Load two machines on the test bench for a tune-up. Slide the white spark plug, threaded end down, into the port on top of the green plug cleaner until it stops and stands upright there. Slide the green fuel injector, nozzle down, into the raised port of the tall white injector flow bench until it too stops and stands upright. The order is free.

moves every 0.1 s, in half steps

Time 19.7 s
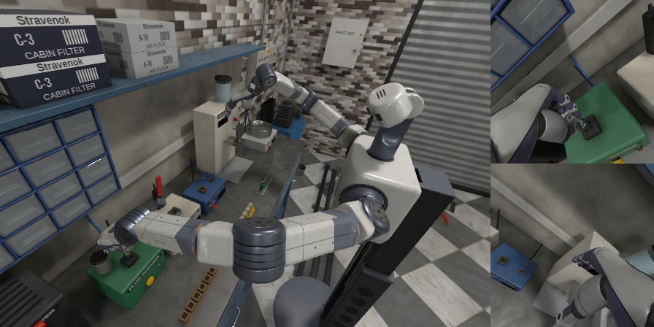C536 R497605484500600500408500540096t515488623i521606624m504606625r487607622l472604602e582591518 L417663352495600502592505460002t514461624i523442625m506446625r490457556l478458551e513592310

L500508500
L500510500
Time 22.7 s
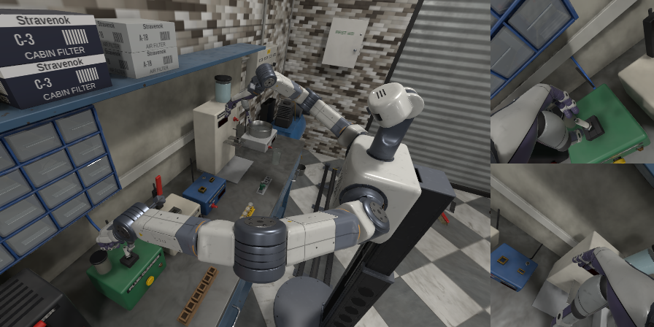C536 R497605484500600500408500540096t515488623i521606624m504606625r487607622l472604602e582591518 L417658352495600502591505460025t515473625i524433625m506433625r490459565l479462559e514591310

L531414486t500513500i500487500m500487500l500499501
L556426474
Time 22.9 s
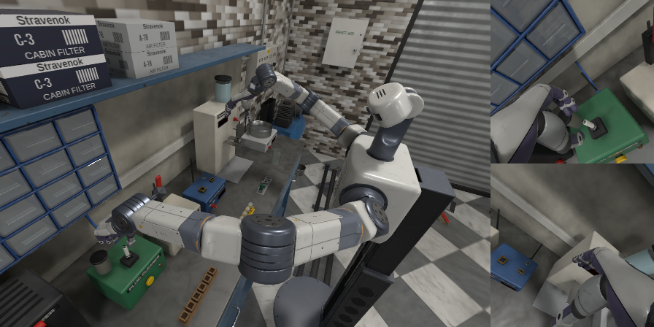C536 R497605484500600500408500540096t515488623i521606624m504606625r487607622l472604602e582591518 L420650351495600502592505460041t515481625i524425625m506425625r490460566l478461560e516588308

L576446464
L578466463
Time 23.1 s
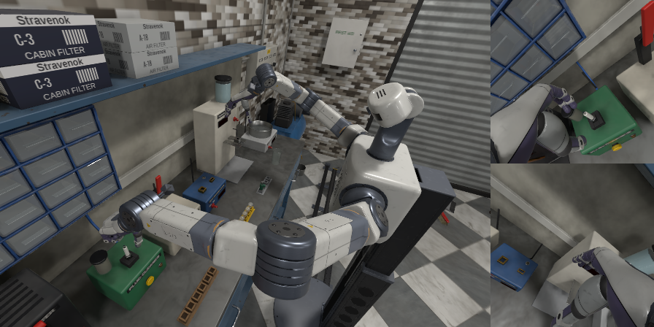C536 R498605484500600500408500540096t515488623i521606624m504606625r487607622l472604602e582591518 L428645347495600502592505460050t515486625i524420625m506420625r490460566l478461560e522584301

L568482469
L552490480
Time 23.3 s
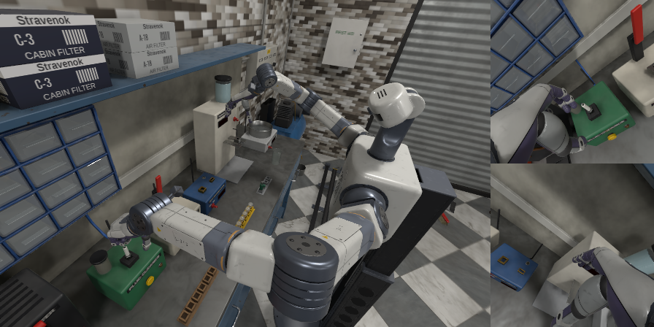C536 R498604484500600500408500540096t515488623i521606624m504606625r487607622l472604602e582591518 L433643345495600502592505460051t515486625i524420625m506420625r490460566l478461560e528584295

L528494489
hold
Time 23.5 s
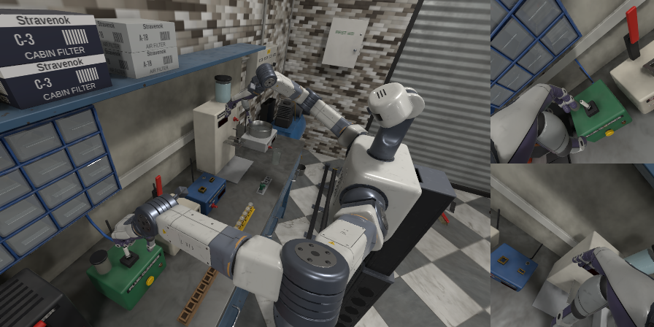C536 R498605484500600500408500540096t515488623i521606624m504606625r487607622l472604602e582591518 L436642344495600502592505460051t515486625i524420625m506420625r490460566l478461560e531584291

hold
hold
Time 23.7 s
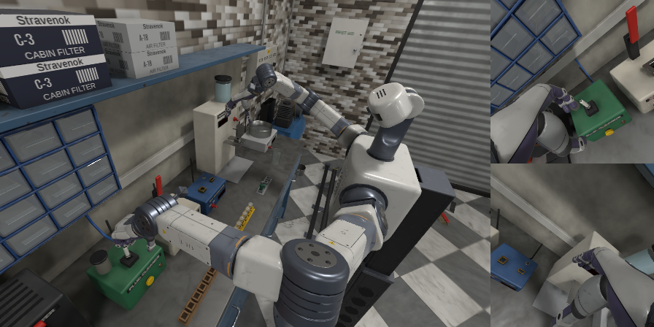C536 R498605484500600500408500540096t515488623i521606624m504606625r487607622l472604602e582591518 L436643344495600502592505460051t515486625i524420625m506420625r490460566l478461560e531584291

hold
Rm500499500
Ri498500500m500485500r500492501l500499501
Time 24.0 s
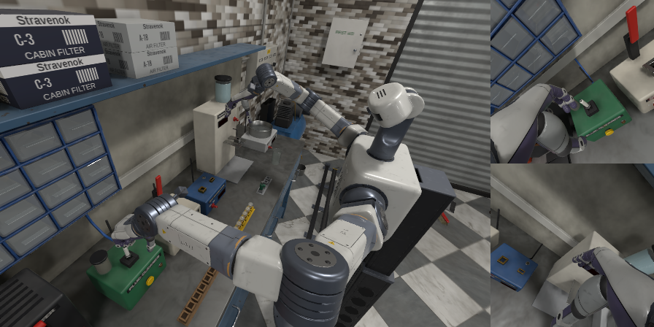C536 R498605484500600500408500540096t515488623i521606624m504605625r487606622l472604602e582591518 L436643344495600502591505460051t515486625i524420625m506420625r490460566l478461560e531584291

Ri496500500m500453485r500462496l502480507
Ri495500500m501445465r502437471l505448498
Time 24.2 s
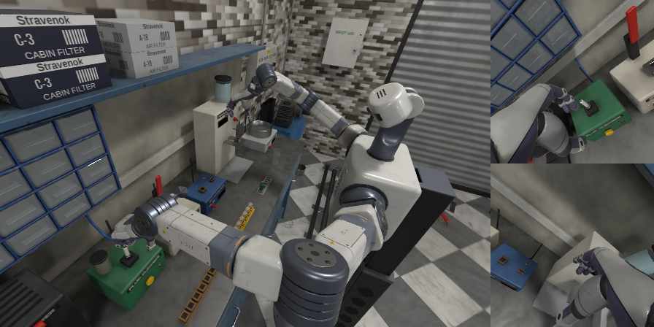C536 R498605484500600500408500540086t515488623i518605624m504572618r487580621l473592608e582591518 L436643344495600502591505460051t515486625i524420625m506420625r490460566l478461560e531584291

Rm502459453r502447450l507438471
Ri498500500m502483465r502474452l505459452
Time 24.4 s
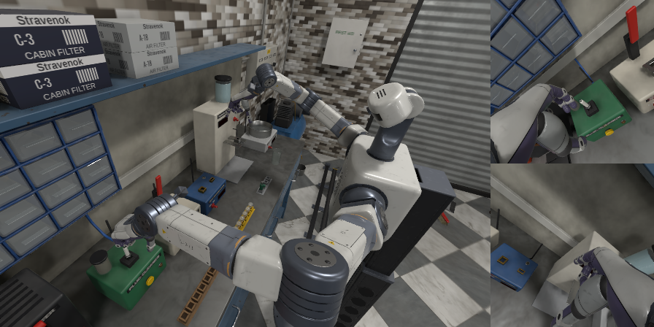C536 R498605484500600500408500540074t515488623i516604624m505548592r489544594l477552599e582591518 L436643344495600502591505460051t515486625i524420625m506420625r490460566l478461560e531584291

Rm501495483r501496473l502486462
Rl500500483
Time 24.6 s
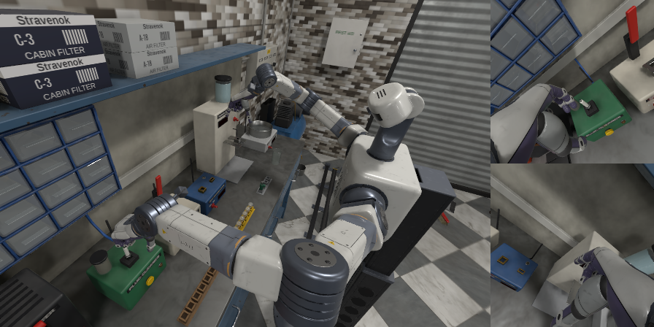C536 R498605484500600500408500540072t515488623i516605624m506544576r490540568l478538563e582591518 L436643344495600502591505460051t515486625i524420625m506420625r490460566l478461560e531584291

hold
R506508500t500511501i500489501m500500499r500500499l501501498
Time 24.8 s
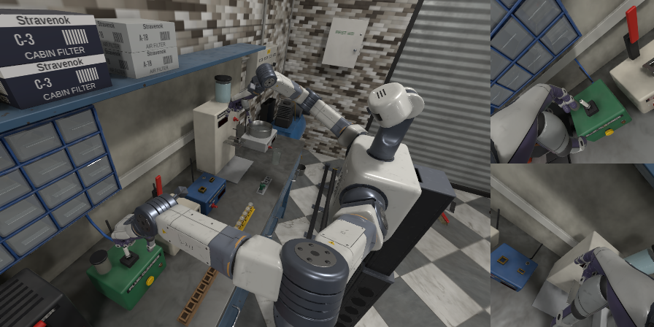C536 R498605484500600500408500540071t515488623i515605624m506544575r490540567l478538561e582591518 L436643344495600502591505460051t515486625i524420625m506420625r490460566l478461560e531584291

R515524501r500500499
R530544499t500514501i500487501
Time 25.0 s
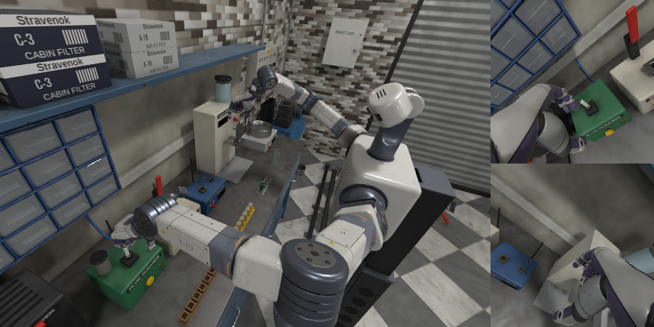C536 R499607484500600500408500540056t515498624i516595625m506544574r490540566l479539560e583592519 L436643344496600502591505460051t515486625i524420625m506420625r490460566l478461560e531584291

R540562499t500512500i500487500l500500499
R551576499501500502500t500513500i500487500
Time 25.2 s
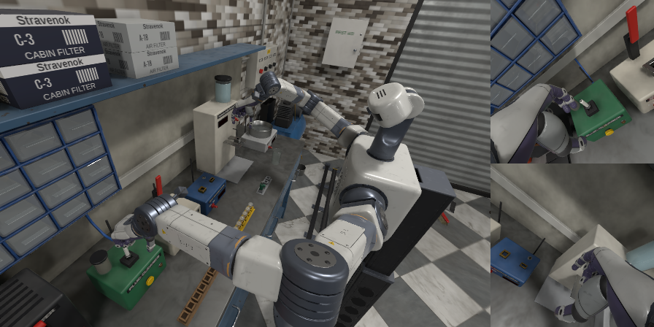C536 R502612484500600500408500540048t515503625i515589625m506544574r490540566l479539560e586595522 L436643344496600502591505460051t515486625i524420625m506420625r490460566l478461560e531584291

R558586499t500513500i500489500
R561592498t500510500i500492500m500500499r500500499
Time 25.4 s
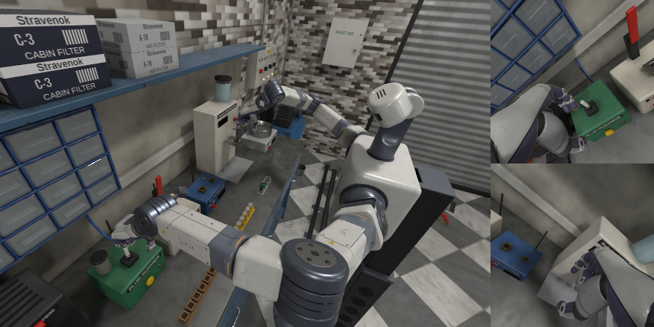C536 R509622484499600501408499540034t515513624i516580625m506544574r490540566l479539560e591599526 L436643344495600502591505460051t515486625i524420625m506420625r490460566l478461560e531584291

R561594498500500500500t500502500i500497500m500499500r500501500
R561592498501500502500t500502500i500496500m500499500r500501500
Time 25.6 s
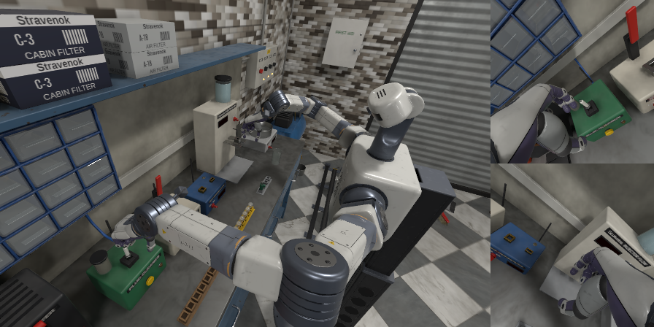C536 R515631484498600501408498540030t515515624i516577625m506543574r490541566l479539559e595603529 L436643344495600502591505460051t515486625i524420625m506420625r490460566l478461560e531584291

R561592498t501515497i501483497m500500498r500500498l500501498
R563594497t500499500i499500500m500501500r500499500l501500500
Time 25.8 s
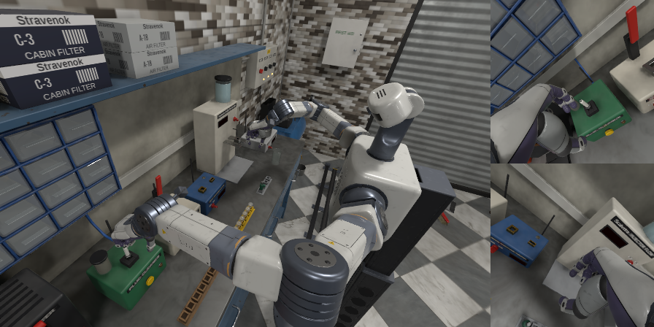C536 R520639484498600501408497540018t516523623i516568624m506543573r490541565l479539558e601608532 L436643344495600502591505460051t515486625i524420625m506420625r490460566l478461560e531584291

R561594498500500500500t499497500i499505500l500500501
R558596499t499492501i499510501
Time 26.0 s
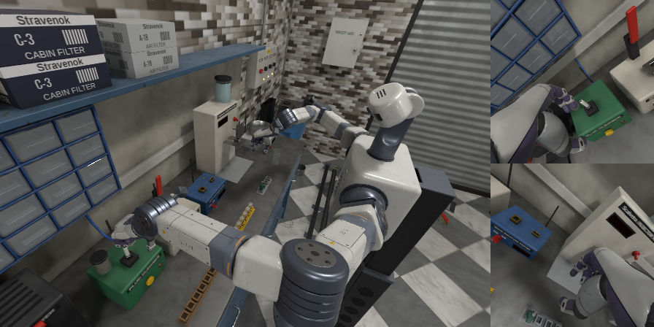C536 R526648483497600501408497540028t515517624i515575625m506544574r490540566l479539559e606612533 L436643344495600502591505460051t515486625i524420625m506420625r490460566l478461560e531584291

R551598499501500502500
R542602499
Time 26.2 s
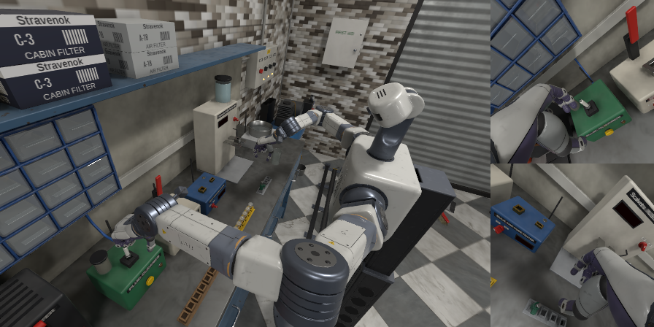C536 R530656484497600501408497540030t515516624i515577625m506544574r490540566l478539560e611616535 L436643344495600502591505460051t515486625i524420625m506420625r490460566l478461560e531584291

R533602498
R523596499
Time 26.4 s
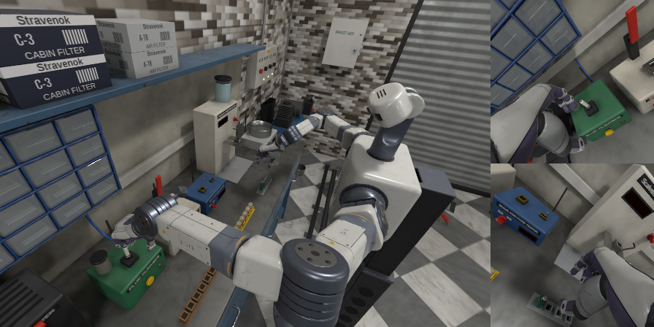C536 R534668483497600502408496540030t515515624i515577625m506544574r490540566l478539560e614620535 L436643344495600502591505460051t515486625i524420625m506420625r490460566l478461560e531584291

R514584499
R508564499501500502500
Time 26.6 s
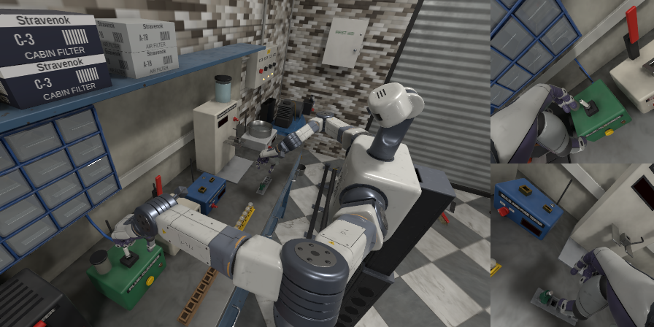C536 R535675483497600502408496540030t515515624i515577625m506544574r490540566l478539560e616624535 L436643344495600502591505460051t515486625i524420625m506420625r490460566l478461560e531584291

R504542499
R502522499
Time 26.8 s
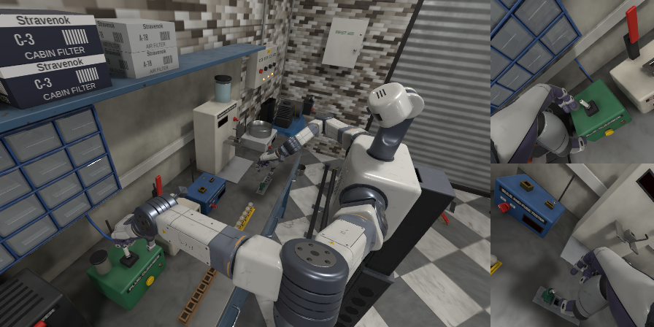C536 R536679483496600502408495540030t515515624i515577625m506544574r490540566l478539560e616626535 L436643344495600502591505460051t515486625i524420625m506420625r490460566l478461560e531584291

R500510500
hold
